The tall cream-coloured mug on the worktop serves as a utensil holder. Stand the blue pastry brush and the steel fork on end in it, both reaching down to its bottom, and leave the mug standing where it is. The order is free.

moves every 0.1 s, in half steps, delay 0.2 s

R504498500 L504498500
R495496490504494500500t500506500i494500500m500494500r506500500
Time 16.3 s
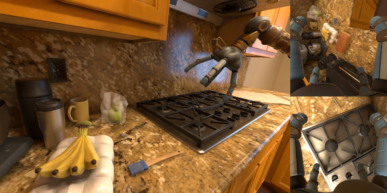C517 R575528401448585510548520585196t500390679i609500679m500609679r391500679e711499380 L545485229473572564594534502195t500610679i610500679m500390679r390500679e623397261

R484494480508486497500t500512500i489500500m500489500r511500500
R475492466512480495500t500511500i489500500m500489500r511500500
R466490457513474493500t500508500i489500500m500489500r511500500e454494547
R461488454515470492500t500505500i489500500m500489500r511500500e445490554
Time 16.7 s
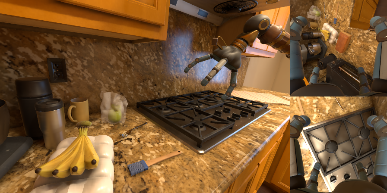C517 R572527397449585509540514590178t500402679i599500679m500599679r401500679e707499384 L545485229473572564594533502195t500610679i610500679m500390679r390500679e623397261

R461490454518468494500t500505500i489500500m500489500r511500500e441488552
R461490452516468494500t500506500i489500500m500489500r511500500
R461488452516468494500t500507500i489500500m500489500r511500500
R459486452516468494500t500508500i489500500m500489500r511500500e428488545
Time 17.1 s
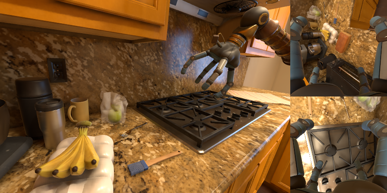C517 R564526388451587508521502598159t500408679i587500679m500587679r413500679e698497393 L545485229473572564594533502195t500610679i610500679m500390679r390500679e623397261

R461488452516468494500t500508500i489500500m500489500r511500500e424484546
R461488452514468495500t500509500i489500500m500489500r511500500e422482540
R461488452514468495500t500509500i488500500m500488500r512500500e419482536
R461488454514468495500t500509500i488500500m500488500r512500500e417478534
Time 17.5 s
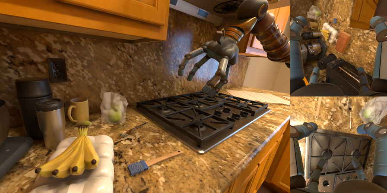C517 R553523375454589507493489599132t500420679i572500679m500572679r428500679e678493405 L545485229473572564594533502195t500610679i610500679m500390679r390500679e623397261

R461488454514468495500t500509500i488500500m500488500r512500500e417478530
R461488452514468495500t500511500i488500500m500488500r512500500e414476525
R461490452514466495500t500512500i494500500m500494500r506500500e414472523
R461488452514466497500t500512500i495500500m500495500r505500500e415470519
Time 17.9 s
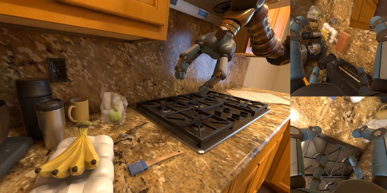C517 R543521365457590505468479592105t500432679i557500679m500557679r443500679e660488412 L545485229473572564594533502195t500610679i610500679m500390679r390500679e623397261

R459488454512468497500i498500499m500498499r502500499e416480506
R461488452512466495500t500508498i485500496m500485496r515500496e422502486
R461488452512466495500t500503500i499500500m500499500r501500500e422500484
R461488452512468497500t500506499i495500499m500495499r505500499
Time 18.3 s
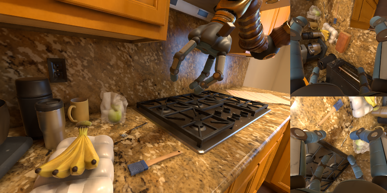C517 R535519355460591504447473580089t500444679i552500679m500552679r448500679e645484414 L545485229473572564594533502195t500610679i610500679m500390679r390500679e623397261

R461488454512468497500t500502501i506500502m500506502r494500502e421476494
R461488454512466497500t500501500i504500501m500504501r496500501e427494477
R461488454512466497500e431494473
R463488453510466497500e430480481
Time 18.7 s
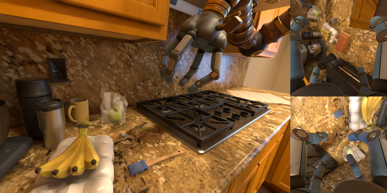C517 R526517345463593503427469561080t500449679i549500678m500549678r451500678e628481411 L545485229473572564594533502195t500610679i610500679m500390679r390500679e623397261

R463488455510468497500e437492472
R470490461508474497500e448504467
R479492470506480499500e462496478
R488494485504488502500
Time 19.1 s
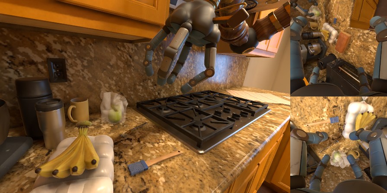C517 R516515333466594501412468536083t500449679i551500679m500551679r449500679e611479404 L545485229473572564594533502195t500610679i610500679m500390679r390500679e623397261

R499494494
hold
hold
R504498500500500500500
